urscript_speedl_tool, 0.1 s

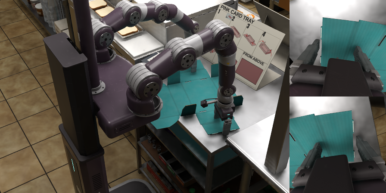R 288 1268 1311, -2 100 5, 22 5 -97, 94. L 191 1268 1769, 1 100 -5, 21 -6 -98, 94. Base. Camera 1287, -3 64 77, 100 4 0

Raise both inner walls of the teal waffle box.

speedl(in_tool([0.000, 0.000, 0.000, 0.00, 0.00, 0.00]), a=5) # right
rq_move(0) # right
speedl(in_tool([0.000, -0.001, 0.004, 0.00, 0.00, 0.00]), a=5) # left
rq_move(0) # left
set_base([0.000, 0.000, 0.00])
